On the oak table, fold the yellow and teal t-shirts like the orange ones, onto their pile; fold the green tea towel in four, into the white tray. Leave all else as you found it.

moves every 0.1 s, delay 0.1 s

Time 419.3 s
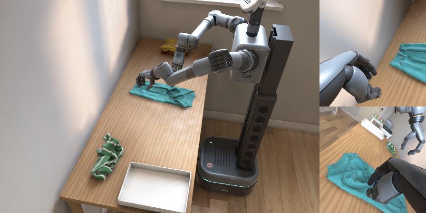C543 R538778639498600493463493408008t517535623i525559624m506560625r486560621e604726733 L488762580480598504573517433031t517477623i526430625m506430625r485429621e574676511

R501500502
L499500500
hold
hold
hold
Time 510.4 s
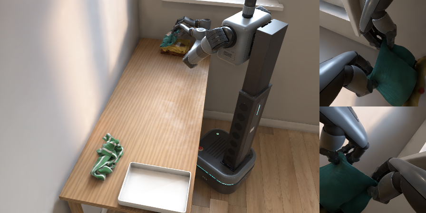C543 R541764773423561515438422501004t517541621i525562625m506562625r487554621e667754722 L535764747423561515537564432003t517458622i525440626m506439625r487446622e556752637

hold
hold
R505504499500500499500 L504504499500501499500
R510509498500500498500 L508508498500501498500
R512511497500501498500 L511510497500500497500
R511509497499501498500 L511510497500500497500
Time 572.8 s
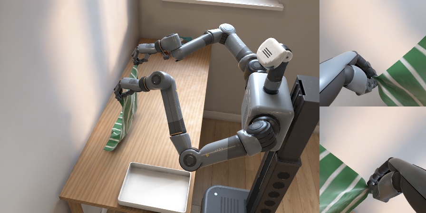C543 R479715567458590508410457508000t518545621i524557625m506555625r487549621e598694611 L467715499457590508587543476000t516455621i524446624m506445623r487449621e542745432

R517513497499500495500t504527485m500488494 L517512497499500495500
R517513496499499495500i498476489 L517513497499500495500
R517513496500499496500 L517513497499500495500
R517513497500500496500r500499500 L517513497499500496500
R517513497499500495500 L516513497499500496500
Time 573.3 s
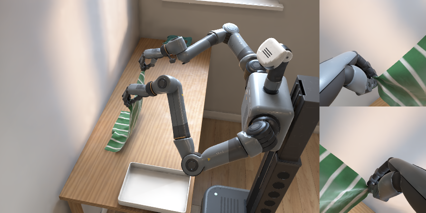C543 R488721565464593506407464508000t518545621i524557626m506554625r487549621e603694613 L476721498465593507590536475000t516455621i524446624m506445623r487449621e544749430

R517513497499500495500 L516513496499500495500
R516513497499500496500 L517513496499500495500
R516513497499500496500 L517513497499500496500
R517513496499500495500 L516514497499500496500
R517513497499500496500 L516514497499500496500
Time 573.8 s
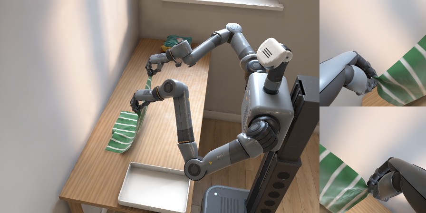C543 R497729563471596505405471508000t518545621i524557626m506555625r487548621e607694615 L485729496471596505592529474000t515455621i524446624m506445624r487449621e547754429

R516514496499500496500 L517514497499500496500
R516514497500500496500 L517513497499500496500e506507495
R516514497500500496500 L516513497499500495500e506507495
R516514497499500496500 L516514497499500495500e507508496
R517514497499500495500 L516514497499500496500
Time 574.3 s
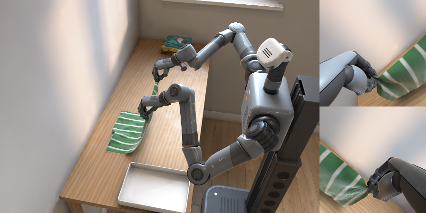C543 R507737562479598504403479508000t518545621i524557626m506555625r487548621e613694616 L495737494480598504594521474000t515455621i524446624m506445624r487449621e552760426

R517513496499500495500 L516513497499500496500
R517513497499500496500 L517513497500500496500
R517513497499500496500 L517514497500500496500
R517513496500500496500 L517514496499500496500
R516513497500500496500 L517513497499500496500
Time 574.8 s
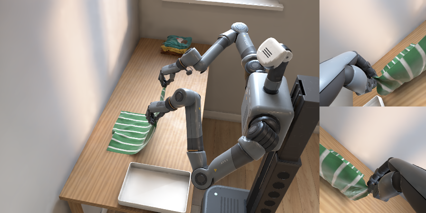C543 R516744560486599502401486509000t518546621i524557626m506555625r487548621e616695617 L504744493486599503595514474000t515455621i524446624m506445624r487449621e556764425

R515513496499500497500e506510503 L516512497499500496500
R511511494500499497500e499525505 L512509498
R508508495e496537506 L508506499499500498500
R506504499499500499500e499544505 L505505499
R506504500499500499500e500544504 L505504499500500498500
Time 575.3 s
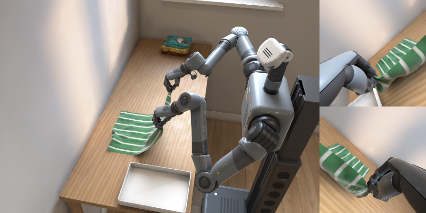C543 R523750558492600502401491508000t518546621i524557626m506555625r487548621e618704619 L511750491491600502596509474000t515455621i524446624m506445624r487449621e560767423

R506504500500500499500e498545500 L507504499
R506503501500501499500e498539498 L506504499500500499500
Re499523498
hold
hold
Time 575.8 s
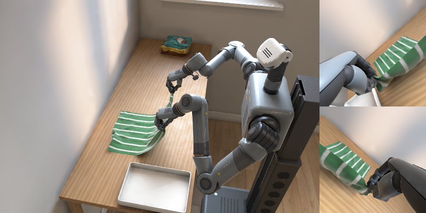C543 R526752558493600501401493509000t518546621i524557626m506555625r487548621e617724619 L514752491493600502596507474000t515455621i524446624m506445624r487449621e562769423

hold
hold
hold
hold
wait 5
B497500500
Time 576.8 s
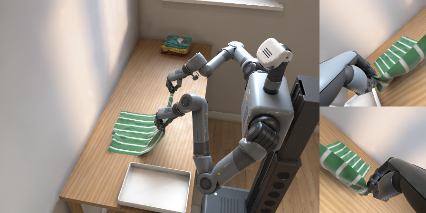C543 R526752558493600501401493509000t518546621i524557626m506555625r487548621e617724619 L514752491493600502596507474000t515455621i524446624m506445624r487449621e562769423

B486500500
B470500502
B457499507
L508496498 B452499512
B456499510
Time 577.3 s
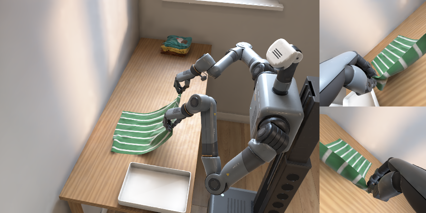C543 R540752557494600501401493510000t518546621i524557626m506555625r487548621e630724617 L527752490494600501596507473000t515455621i524446624m506445624r487449621e572769422

B467499508
B484499508
hold
hold
hold
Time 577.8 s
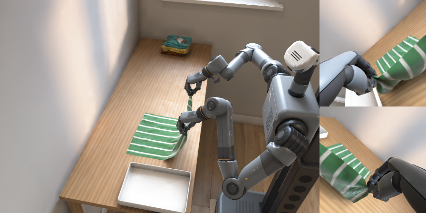C543 R549752552493600501401493508000t518546621i524557626m506555625r487548621e641724614 L538752485493600501597507475000t515455621i524446624m506445624r487449621e588769417

hold
hold
hold
hold
hold
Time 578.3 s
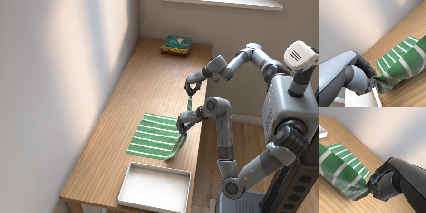C543 R551752553493600501401493508000t518546621i524557626m506555625r487548621e641724614 L539752485493600502596507474000t515455621i524446624m506445624r487449621e587769417

hold
B500500500
hold
hold
hold
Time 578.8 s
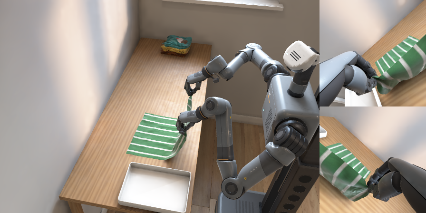C543 R550752553493600501401493509000t518546621i524557626m506555625r487548621e642724614 L539752485493600502596507474000t515455621i524446624m506445624r487449621e587769417

hold
hold
hold
B503500500
B513500500
B526500500
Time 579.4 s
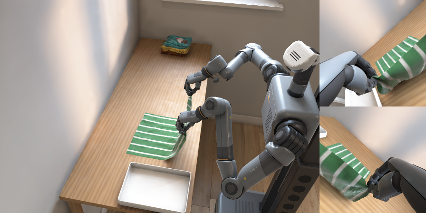C543 R550751553493600501401493509000t518546621i524557626m506555625r487548621e641724614 L538751485493600502596507474000t515455621i524446624m506445624r487449621e587769418

B533500500
B528500500
B514500500
hold
hold
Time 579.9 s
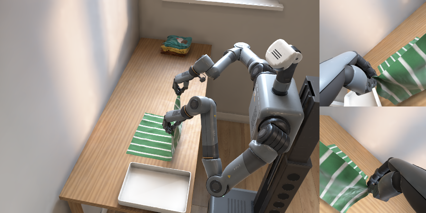C543 R535753555494600501401494508000t518546621i524557626m506555625r487548621e628724616 L523753488494600501597506474000t515455621i524446624m506445624r487449621e574769420

hold
hold
hold
hold
hold
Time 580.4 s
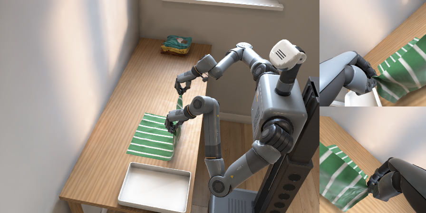C543 R537752555494600501401494509000t518546621i524557626m506555625r487548621e629724616 L525752488494600501596506474000t515455621i524446624m506445624r487449621e575769420

hold
hold
hold
hold
hold
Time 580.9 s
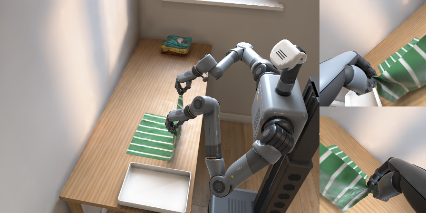C543 R537752555493600501401493508000t518546621i524557626m506555625r487548621e629724616 L526752488493600502596507474000t515455621i524446624m506445624r487449621e575769420

hold
hold
hold
hold
hold
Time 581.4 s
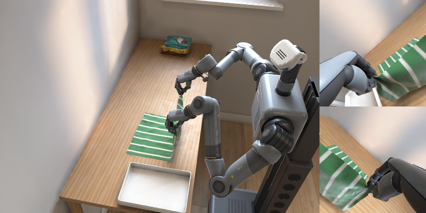C543 R538752555493600501401493508000t518546621i524557626m506555625r487548621e629724616 L526752487493600502596507474000t515455621i524446624m506445624r487449621e575769420

hold
hold
hold
hold
hold
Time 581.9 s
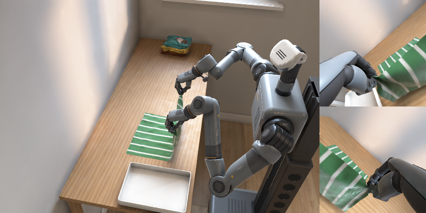C543 R538752555493600501401493508000t518546621i524557626m506555625r487548621e629724616 L526752487493600502596507474000t515455621i524446624m506445624r487449621e575769420

hold
hold
hold
hold
hold
hold
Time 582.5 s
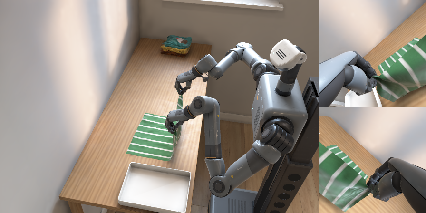C543 R538752555493600501401493508000t518546621i524557626m506555625r487548621e629724616 L526752487493600502596507474000t515455621i524446624m506445624r487449621e575769420

hold
hold
R493502502500501500500 L492502502500501500500
R486504504500502499500 L483504504500502499500
R482505505500503499500 L479505505500503499500
R482506505500503499500 L480505504
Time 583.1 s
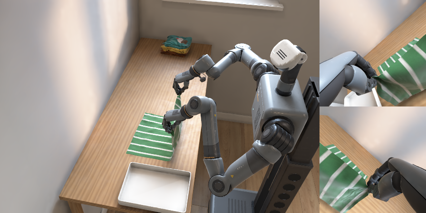C543 R534753556494600501401494511000t518546621i524557626m506555625r487548621e626725615 L522753489494600501596506472000t515455621i524446624m506445624r487449621e574768420

R483506504499502500500 L481505504499502500500
R484505504499502500500 L482506504499503500500
R484506505 L482507504
R483508504 L482508504
R483509504500500500500 L482508505500500499500
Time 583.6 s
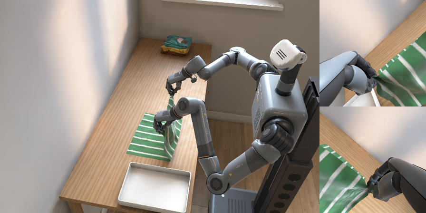C543 R524757558495600500401495514000t517546621i524557626m506555625r487548621e619730612 L510757491495600500595505469000t515455621i524446624m506445624r487449621e571766421

R483509505 L482509505
R484509505500500499500 L483509505
R485510504 L483510505
R485510503 L484510504500500499500
R485510504 L484511504
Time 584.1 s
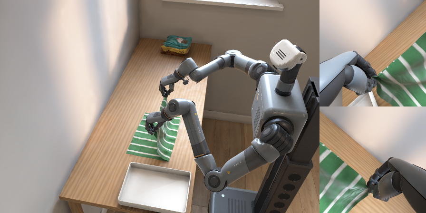C543 R516762560497600501401497514000t517546621i524557626m506555625r487548621e614733610 L501761493496600500595504469000t515455621i524446624m506445624r487449621e569764423

R486512504500500500500 L485512504
R486513504500500499500 L485513504
R486513504 L486513504500500500500
R486513504 L486514503500500499500
R486514504500500500500 L486515503
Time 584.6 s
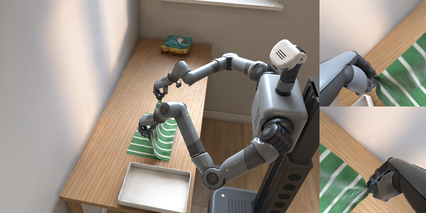C543 R508768563498600501401498514000t517546621i524557626m506555625r487548621e610736607 L493768496498600500595502469000t515455621i524446624m506445624r487449621e568763425

R487516503500500499500 L487515504
R488516503 L487515504500500499500
R488516503 L487515503
R488516504499501499500 L488516503
R488515503 L489516503500500500500
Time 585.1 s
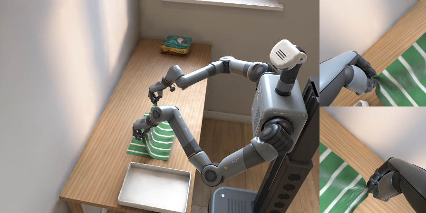C543 R500778565500600500401500514000t517546621i524557626m506555625r487548621e605740603 L485778498500600500595500469000t515454621i524446624m506445624r487449621e566763428

R489515503500500499500 L489516503500500498500
R489517503500500498500e492501494 L489517503500500497500
R490517504500500497500 L490517503500500498500
R490517503499500498500 L490517502499500498500
R490518502499500498500 L491518502499500497500
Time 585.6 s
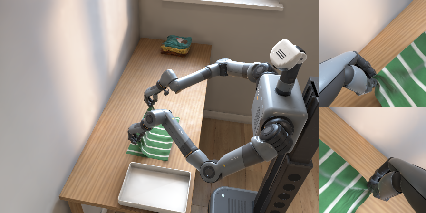C543 R495786566504600500401504514000t517548620i524553625m506554625r487548621e601741600 L480786499503600499595497469000t515454621i524446624m506445624r487449621e565761431

R491518502500500497500 L491518503500500497500
R491518503500500497500 L491518503500500498500
R492517502499500498500 L492517502500500498500
R496511501 L496511501
R499503501500500500500
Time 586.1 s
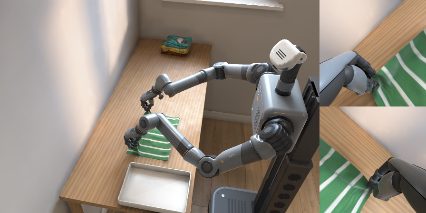C543 R490796567509600498401509514000t517548620i524553625m506554625r487548621e596744595 L475796500509600499595491469000t515454621i524446624m506445624r487449621e564760436

R501500500
hold
hold
hold
L500500500
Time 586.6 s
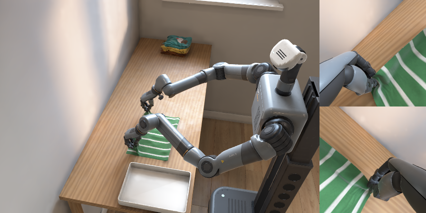C543 R490796567508600498401509514000t517548620i524553625m506554625r487548621e596744594 L475796500508600499595492469000t515454621i524446624m506445624r487449621e564760436

R499501501 L499502500
R497504501 L497505501499500499500
R495507500500500499500 L495507501
R494508501 L495507501500500499500
R495508501500500499500 L495508501500500499500
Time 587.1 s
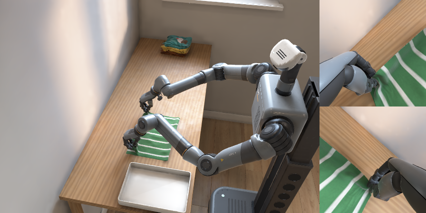C543 R488799568509600498402510514000t517548620i524553625m506554625r487548621e594745593 L474799501510600498595490469000t515454621i524446624m506445624r487449621e563759438

R495507501500500499500 L495507501500500499500
R496505501 L497505501
hold
L500501500
hold
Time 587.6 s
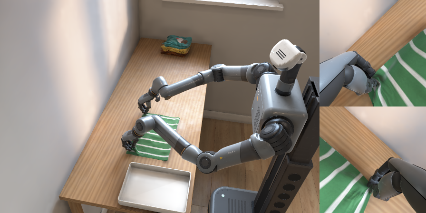C543 R487801568510599498402511514000t517548620i524553625m506554625r487548621e593745591 L472801501510599498594489469000t515454621i524446624m506445624r487449621e562758440

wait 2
Rt504520489i499483492m500491495r500502500 Lt505477488i499515493m500507496r500499500
Rt501503498i500497498m500500498r499511501 Lt503494497i500503498m500498499r499492500
Rt500483503i501513501m500511500r499515500 Lt502514502i501490500m500489500r499488500
Rt500476504i501516501m500513500r499516500 Lt501522503i501485501m500487501r499483500
Rt499473504i501515500m500514500r499509499 Lt502524503i501485501m500488501r499489500
Rt500486501i501507499m500508500r499508500 Lt500514502i501492501m500494501r499493500
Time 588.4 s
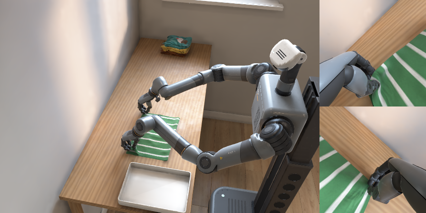C543 R487801568510599498402510514010t517536622i525564625m506563625r486561621e593745591 L472801501510599498594490469011t517464622i525437624m506436624r486437621e562758440

Rt500496500i500501499m500503500 Lt500504500i500498500m500498500
Li500501500
Lm500501500
hold
hold
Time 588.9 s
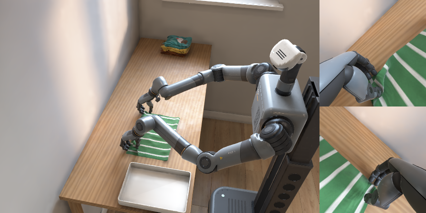C543 R487801568510599498402510514030t517524624i526570625m506570625r485569621e593745591 L472801501510599498594489469030t517476623i526430625m506431625r485430621e562758440

hold
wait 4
R499487500500500502500 L498488500500500502500
R498475500501499504500 L497476499501501504500
R499472499501496505500 L498472497501504504500
R501475497501492504500m500499500 L501475496501507503500i500501500r500501500
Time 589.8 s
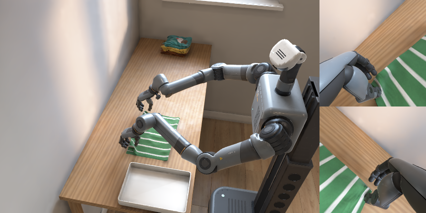C543 R486794568506600499401506513030t517524624i526570625m506570625r485569621e594744592 L471794501507600499594493467030t517476623i526430625m506431625r485430621e562757439

R502476495501489504500 L503477493501510502500t500499500r500500499
R503477492501487504500 L505480490501513501500r500500499e498497481
R505479488501486504500e505490510 L507481487501513501500r500499500e499497478
R505479485500486504500 L509481484501513501500t500501500r500500501
R507480483500486503500t500504500i500498500m500499500 L512482481500513501500t500499500
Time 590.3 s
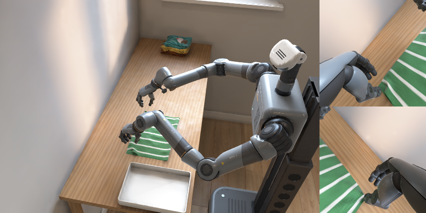C543 R487782564498600502400498490029t517524624i526570625m506569624r485569621e596740597 L474783496503600499586497448028t517476623i526431625m506431625r485430621e561756430

R509482481501487503500t500501500i500499500 L514485479500513501500r500501500
R510483478501487504500 L516486476501514501500t500499500
R510487478501487503500 L517489475501513501500
R507492486500492502500 L511493484
R502497495m500501500 L504498495500502499500
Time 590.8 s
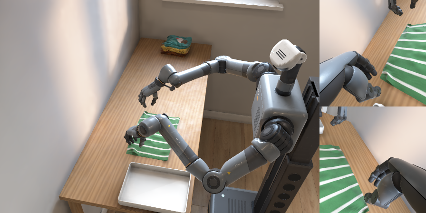C543 R492773553492600502406493467027t517525624i525569625m506568624r485569621e599737600 L482775484499600500571500429028t517475623i525431625m506431625r485431621e565757416

hold
hold
hold
R501499499
B504500500
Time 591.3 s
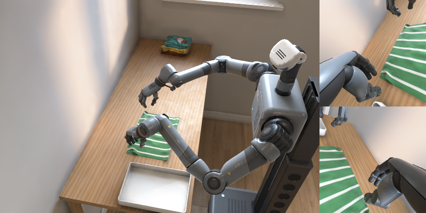C543 R492773553491600501406492466027t517525624i525569625m506569624r485569621e599737600 L482775484500600499570500429028t517475623i525431625m506431625r485431621e565757415

B515500500
B528500501
B533500501
B526500501
hold
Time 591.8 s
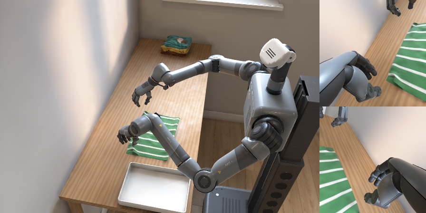C543 R480773555492600501406493466028t517525624i525569625m506569624r485569621e589737602 L470776485500600499571499429028t517475623i525431625m506431625r485431621e556757417

hold
hold
hold
hold
L494504501
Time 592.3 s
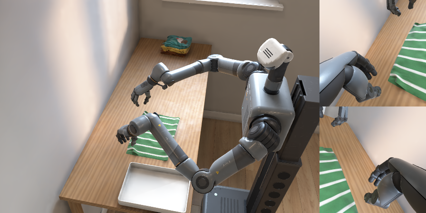C543 R482771554490600502406492466028t517525624i525569625m506569624r485569621e587736603 L472774485499600500571500429028t517475623i525431625m506431625r485431621e554758417

hold
hold
hold
hold
R499500492501495501500t500501500r500499500 L513499490500506502500i500501500
